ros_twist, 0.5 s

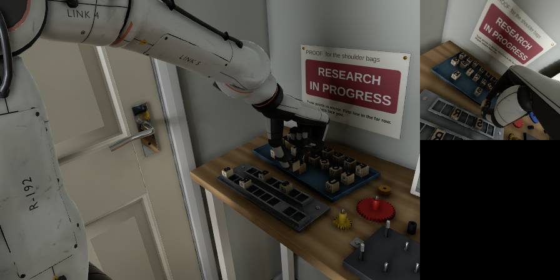R 578 -191 78, 0 0 -100, 80 -60 0, 8, tips 22 46 176, 23 86 177, 10 64 89, -14 60 80, -31 60 72. Camera -93 -308 494, 80 39 -45, 36 -92 -15

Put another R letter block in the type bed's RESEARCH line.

twist: {linear: {x: -0.115, y: -0.046, z: -0.022}, angular: {x: 0.01, y: 0.01, z: 0.15}}
gripper: {position: 0.000}
thumb: {thumb_x: 0.000, thumb_y: 0.000, thumb_z: 0.000}
index: {index_x: 0.000, index_y: 0.000, index_z: 0.000}
middle: {middle_x: 0.000, middle_y: 0.000, middle_z: 0.000}
ring: {ring_x: 0.000, ring_y: 0.000, ring_z: 0.000}
little: {little_x: 0.000, little_y: 0.000, little_z: 0.000}
